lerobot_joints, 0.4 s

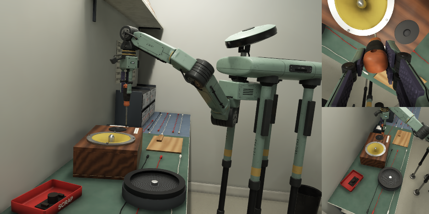R joints -45 124 73 76 59 112 -58, 723 -7 343, 0 1 -100, 29 -96 0, 31. Torso joints 611. Base. Camera 882 1230 462, -25 -96 -15, -97 24 7
{"j1.pos": -45.5, "j2.pos": 123.8, "j3.pos": 73.3, "j4.pos": 75.5, "j5.pos": 59.3, "j6.pos": 111.8, "j7.pos": -57.9, "grip.pos": 26, "t1.pos": 611.3, "forward.pos": 0.0, "left.pos": 0.0, "turn_left.pos": 0.0}

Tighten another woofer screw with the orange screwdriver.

{"j1.pos": -49.8, "j2.pos": 124.1, "j3.pos": 71.3, "j4.pos": 79.9, "j5.pos": 57.1, "j6.pos": 111.3, "j7.pos": -109.1, "grip.pos": 0, "t1.pos": 612.9, "forward.pos": 0.0, "left.pos": 0.0, "turn_left.pos": 0.0}
